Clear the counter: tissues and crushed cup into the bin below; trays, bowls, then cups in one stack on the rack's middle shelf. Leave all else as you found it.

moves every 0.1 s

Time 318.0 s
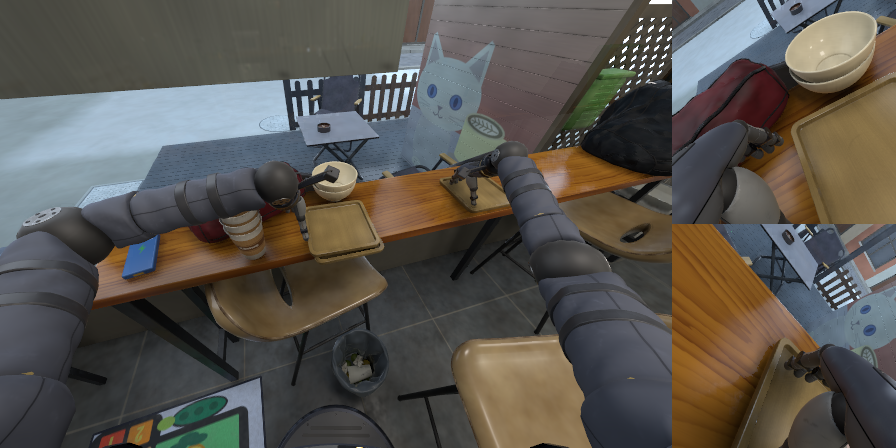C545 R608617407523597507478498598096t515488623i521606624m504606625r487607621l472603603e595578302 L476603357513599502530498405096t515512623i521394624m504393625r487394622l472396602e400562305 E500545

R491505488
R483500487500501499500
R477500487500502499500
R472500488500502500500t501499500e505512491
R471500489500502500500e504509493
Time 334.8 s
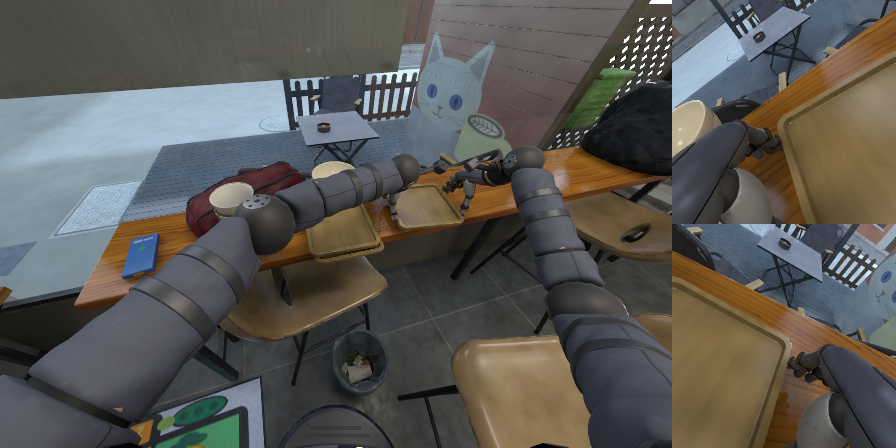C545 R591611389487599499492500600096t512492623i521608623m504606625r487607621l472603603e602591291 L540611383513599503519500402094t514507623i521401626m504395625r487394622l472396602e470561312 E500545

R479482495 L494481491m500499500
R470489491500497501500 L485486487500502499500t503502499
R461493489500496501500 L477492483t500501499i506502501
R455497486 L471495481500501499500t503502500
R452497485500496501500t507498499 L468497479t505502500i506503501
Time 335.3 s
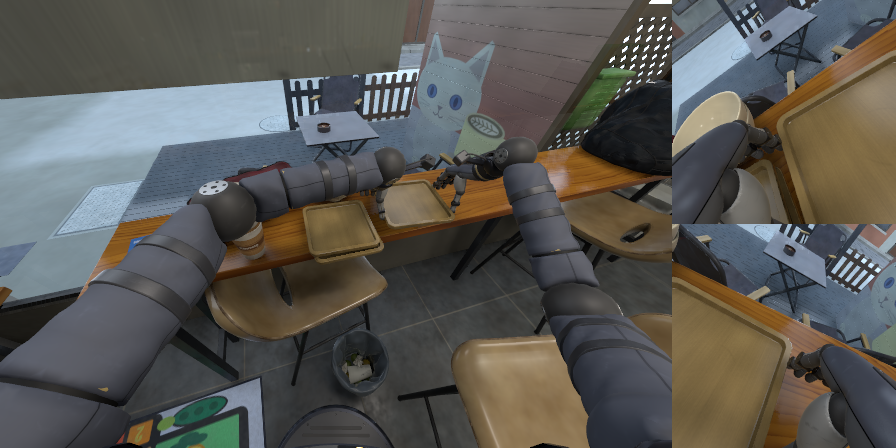C545 R578605384487599499490500600096t512492623i521608623m504606625r487607621l472603603e601593290 L527606377513599504521501402095t513507623i521400626m504394625r487394622l472396602e452559316 E500545

R452499484 L468497479499501499500i506504501e456499502
R452499484500496501500i507505497 L468497479e458497500
R451500485t508499500i508505497 L467498480500502499500e459497498
R450499486500496501500i508505497 L466498481500501499500i506504501
R449499487500496501500t508500500i508505497 L465498483
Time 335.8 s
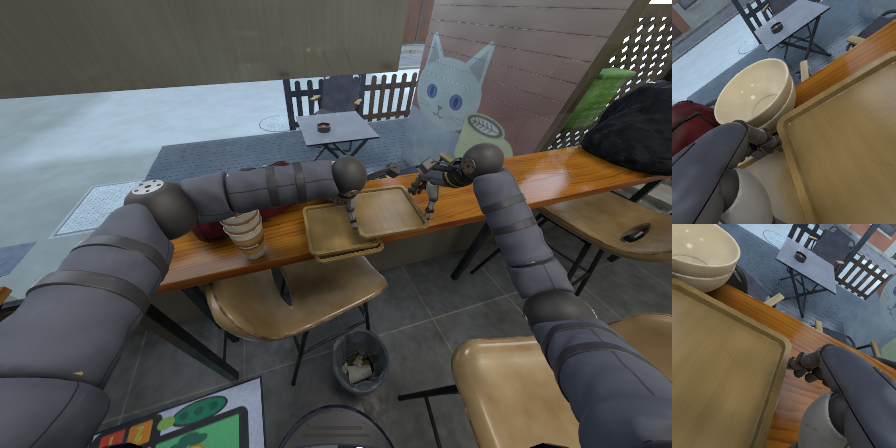C545 R557605376487599499487500599096t511492622i521608623m504606625r487607621l472603603e595598291 L506606368513599504524501403095t514508623i520402626m504394625r487394622l472396602e429558316 E500545

R449499487500496501500 L465497483500502499500
R450500488499496501500 L466498484500501500500
R450499488499496501500 L466498484t500500499e463498487
R450499488500496501500 L466498485500502499500t505501500e463495485
R450499488 L466497485500502499500t503500500e464497483
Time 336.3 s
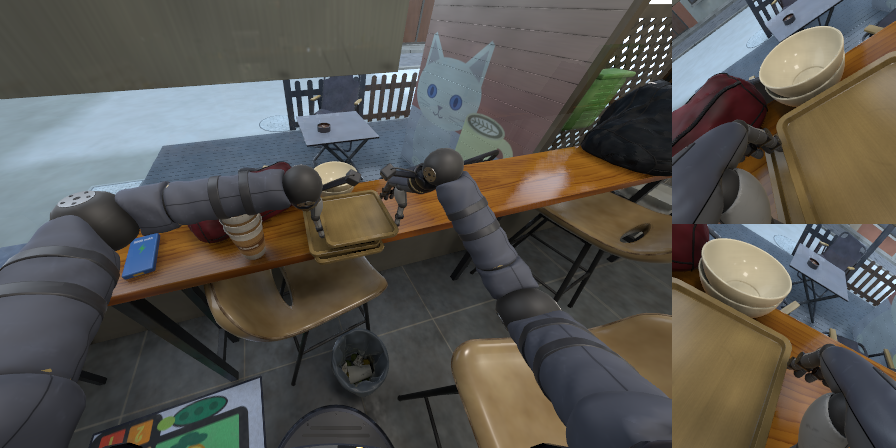C545 R534605371487599498484500599096t510492622i521608623m504606625r487607621l472603603e586601294 L484606361513599504527501404095t514508623i520402626m504394625r487394622l472396602e408558309 E500545

R463499491500497501500 L479498489t505501500i507504501
R480498495 L496497494t503500500
L507498498t504501500i508504501
L510498499t501500500
L509498499500503499500t505501500
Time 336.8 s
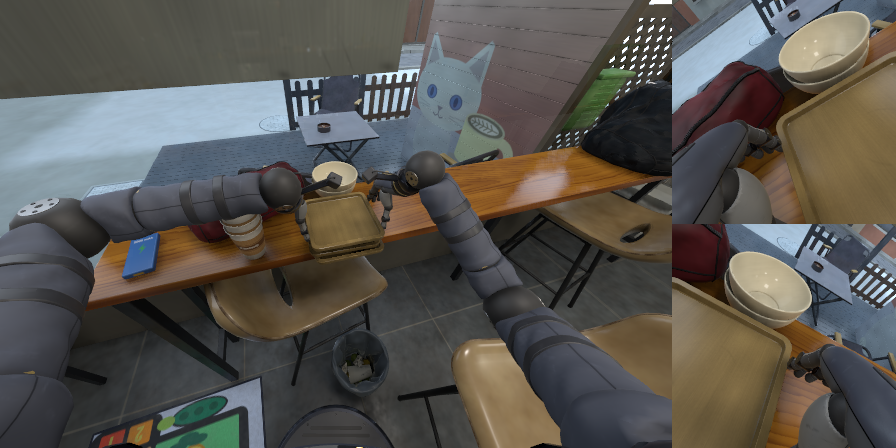C545 R527605369487599498483500599096t510492622i521608623m504606625r487607621l472603603e582602295 L477606358512599504528500404095t514508623i520402626m504394625r487394622l472396602e401559306 E500545

Lt504501500
Ri509505497 L506498498t505501500
Lt503500500
Ri509505497 Lt505501500
Ri509505497 Lt500500499i509505501
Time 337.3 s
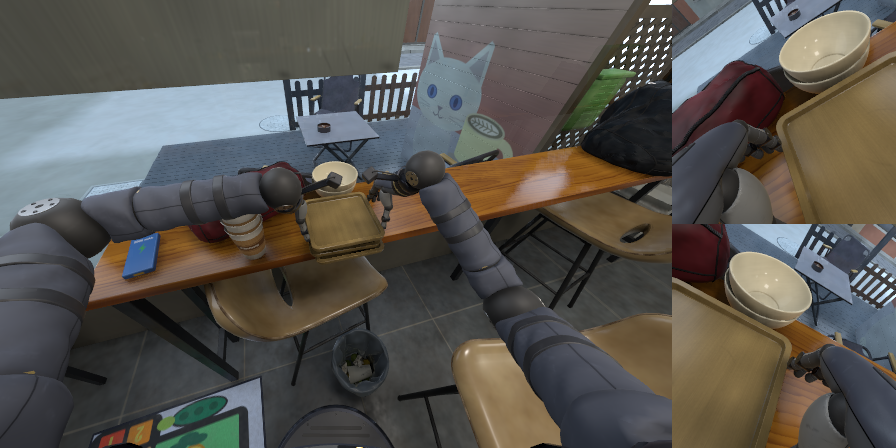C545 R527605369487599498483500599096t510492622i521608623m504606625r487607621l472603603e582602295 L477606358513599504528500404095t514508623i520402626m504394625r487394622l472396602e401559306 E500545

Ri509505497 Lt505501500
Ri509505497 Lt503500500i509504501
Ri509505497 Lt505501500
Ri509505497 Lt503500500
Ri509505497 Lt504501500i509505501
Ri509505497 Lt501500500
Ri509505497 Lt505501500
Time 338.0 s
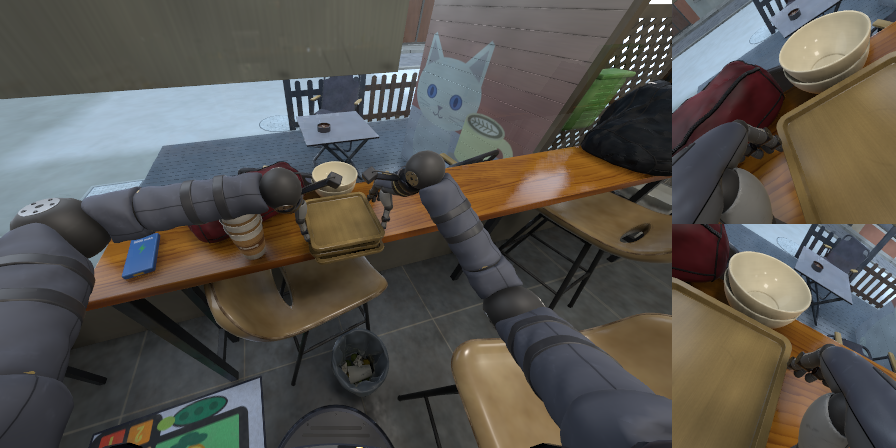C545 R527605369487599498483500599096t510492622i521608623m504606625r487607621l472603603e582602295 L477606358513599504529500404095t514508623i521402626m504394625r487394622l472396602e401559306 E500545

Ri509505497 Lt504501500
Ri509505497 Lt505501500i508506501
Ri510505497 Lt504500500
Ri510505497 Lt505500500
Ri510505497 Lt505500500
Ri509505497 Lt502500500i508506502
Ri509505497 Lt504500500
Ri509505497 Li508507502
Ri509505497 Lt505500500i508507501
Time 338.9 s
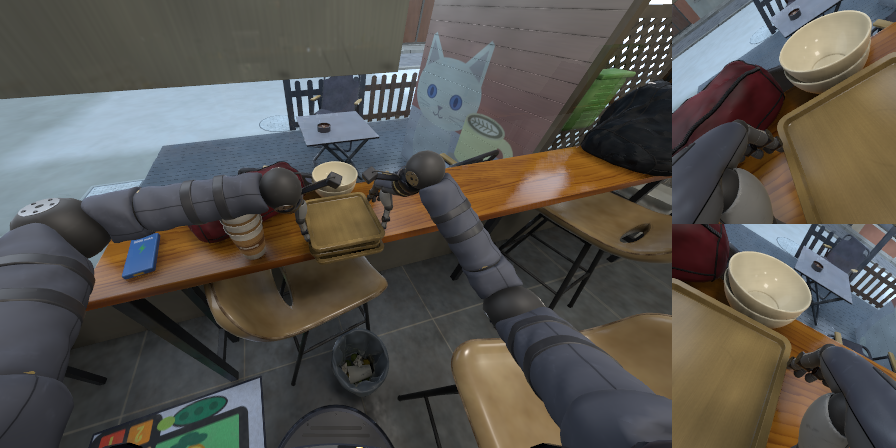C545 R527605369487599497483500599096t510492622i521608623m504606625r487607621l472603603e582602295 L477606358513599504529500404095t515509623i521403627m504394625r487394622l472396602e401559306 E500545

Ri509505497 Lt502500500i508506501
Ri509505497 Lt504500500i508504501
Ri509505497
Lt505500500
R491502499500498501500 L507501501500504499500t504500500i509504501
R488508501499499500500 L504508505499506499500t503500500i509503500
R487511503499500500500 L503511506499506498500t504500500
R488510503 L504510505t502500500i509502500
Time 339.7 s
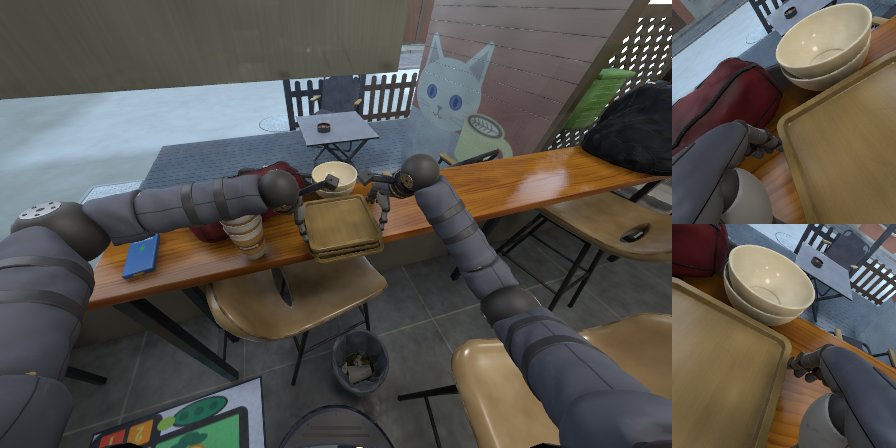C545 R526608370488599497485502599096t510492622i521608623m504606625r487607621l472603603e580603295 L476609360513599502527499404095t515508623i521402626m504394625r487394622l472396602e400560305 E500545

R489506501 L506505503500504499500t504500500i508504501
R491502499 L508501500t503501500i508505502
Lt502500500i508506502
Lt500500499i508504501
Lt505501500i508503500
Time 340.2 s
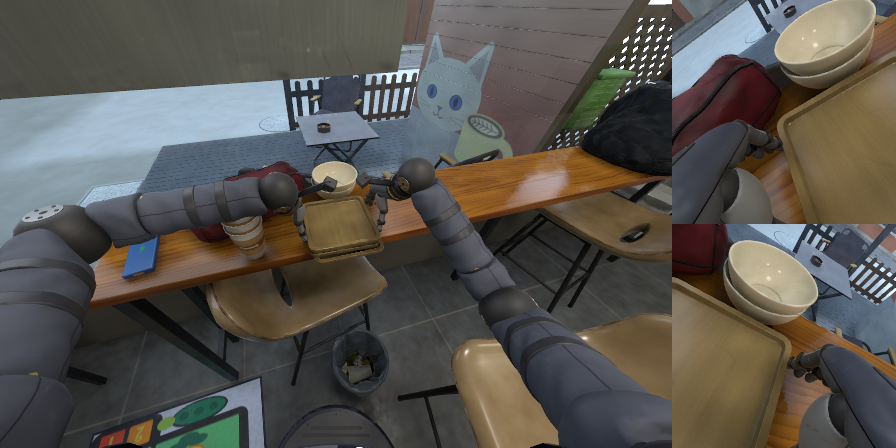C545 R525610371487599497486501599096t510492622i521608623m504606625r487607621l472603603e580603295 L475611362513599502527499404095t513507623i521401626m504394625r487394622l472396602e400561305 E500545

Ri510504497 L508499498t505501500i508502500
hold
Li508504501
Lt502501500
Lt504501500i508505502
Lt500501500
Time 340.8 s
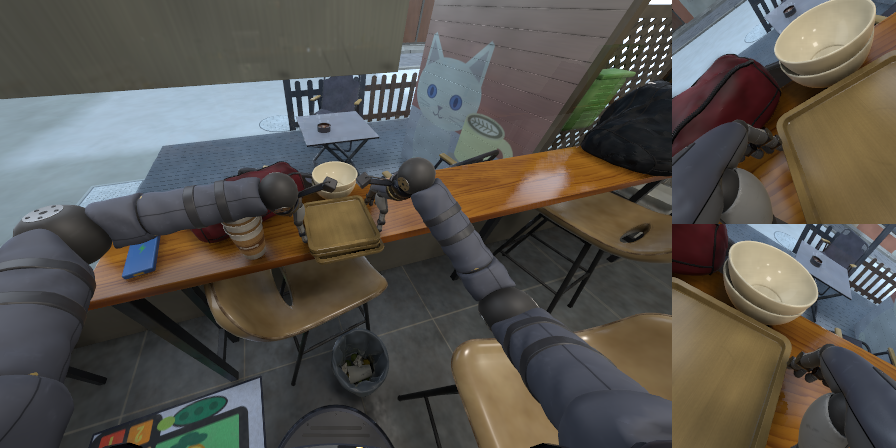C545 R525610371487599497486501599096t510492622i521608623m504606625r487607621l472603603e580603295 L475611361513599502527498404095t514507623i521400626m504394625r487394622l472396602e400561305 E500545

Lt505501500i508504501
Lt503501499i508503500
Ri509504498 Li508502500
Lt504500500i508499499
Lt505500500i509498499
Li509496498
Lt502500500i509495498
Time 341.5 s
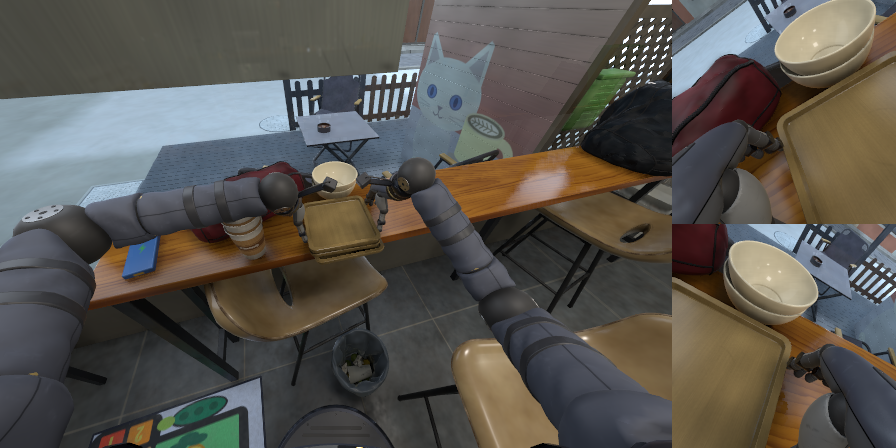C545 R525610371487599497486501599096t510492622i521607623m504606625r487607621l472603603e580603295 L475611361513599502527499404096t514508623i521400626m504394625r487394622l472396602e400561305 E500545

Lt504500500i509494498
Li509494498
Li509494498
Lt505502500i509494498
Lt504502500
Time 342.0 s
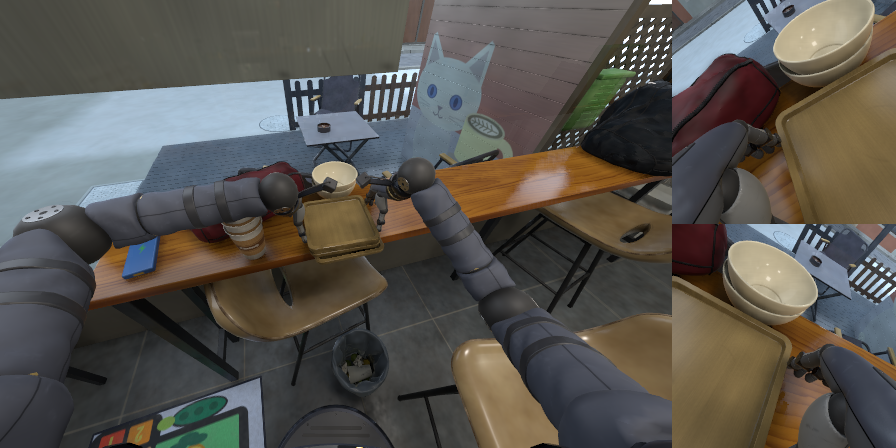C545 R525610371487599497486501599096t511492622i521608623m504606625r487607621l472603603e580603295 L475611361513599502526498404096t513506623i521394624m504394625r487394622l472396602e400561305 E500545

Lt505503499
Lt506503499i509497499
Li509498499
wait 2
Lt506503499
hold
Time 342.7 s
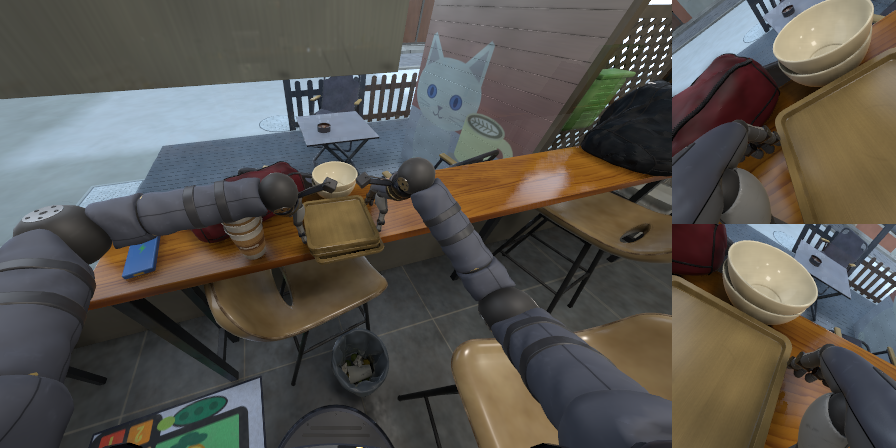C545 R525610371487599497486501599096t511492622i521608623m504606625r487607621l472603603e580603295 L475611361513599501526498403096t513507623i521394624m504394625r487394622l472396602e400561305 E500545

R496499499 L505497498501502499500
R505499502500496501500 L498497496502501499500t506504499i508499499
R511501503501495501500i508503498 L494500495502501500500i508501500
R509504502501496501500t502500500 L495504496t501502499i505502500
R506507502t499497501i502504498 L498508498t498502501i502505502
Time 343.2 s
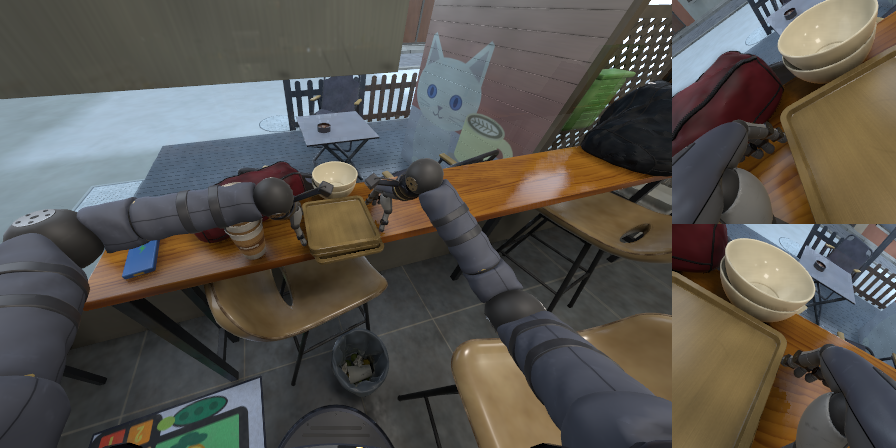C545 R529611372486599497482500598096t517491622i529607624m504606625r487607621l472603603e583603294 L474612360513599503526500403096t517510622i529395624m504394625r487394622l472396602e398562304 E500545

R502509501t496497501i500501500 L501509500t497502501i500506502
R498508500t499497500i493499500 L503507501i494500501
R494505499 L506503501i493498500
R492501498t500499500i494499501 L508501501i494497499
R492500498 L508500501i496498499
